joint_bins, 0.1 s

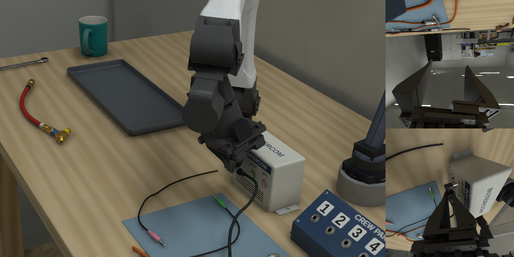R joints 39 4 116 67 68 -47, 212 -133 61, -31 22 -92, -94 4 33, 12. L joints -28 -75 161 28 54 -29, 271 318 126, 93 -17 -32, 26 94 24, 75. Camera 877 617 639, -54 -71 -45, -81 59 4

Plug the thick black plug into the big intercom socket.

128 128 129 128 127 131 6 128 128 128 128 128 128 255
